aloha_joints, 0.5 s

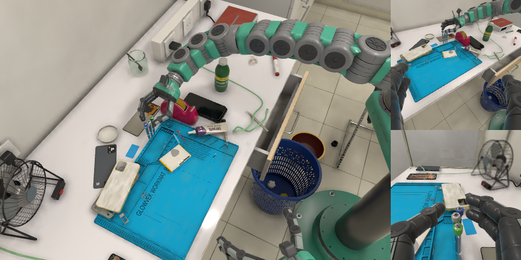R joints -12 28 18 7 75 27 -26, 921 -111 883, 45 86 -24, 89 -45 9, 28, tips 0 -24 146, 12 22 147, -12 22 147. L joints 8 9 28 20 13 25 -11, 632 296 1061, 39 -79 -47, -89 -46 3, 126, tips 0 75 145, 12 -74 147, -12 -74 147. Camera 742 493 1681, 3 -58 -82, -100 -4 -1
[0.144, 0.148, 0.492, 0.344, 0.224, 0.431, -0.198, 1.00, 0.000, 0.075, 0.145, 0.012, -0.074, 0.147, -0.012, -0.074, 0.147, -0.203, 0.486, 0.321, 0.120, 1.305, 0.470, -0.453, 0.22, 0.000, -0.024, 0.146, 0.012, 0.022, 0.147, -0.012, 0.022, 0.147]

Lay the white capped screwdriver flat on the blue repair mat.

[0.143, 0.149, 0.492, 0.344, 0.224, 0.432, -0.198, 1.00, 0.000, 0.075, 0.145, 0.012, -0.074, 0.147, -0.012, -0.074, 0.147, -0.203, 0.510, 0.320, 0.108, 1.347, 0.474, -0.470, 0.18, 0.000, -0.021, 0.146, 0.012, 0.019, 0.147, -0.012, 0.019, 0.147]
